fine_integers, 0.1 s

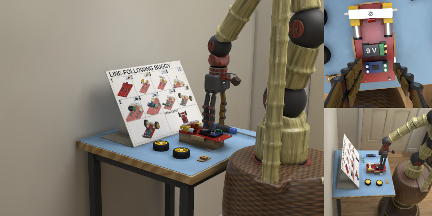R 327 -78 94, 3 -1 -100, -5 -100 1, 64. Camera -536 1262 534, 62 -75 -24, -77 -64 1
32661,-7790,9435,31297,-837,458,6402

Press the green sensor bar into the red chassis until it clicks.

35098,-9982,12139,30878,-4094,1971,3001
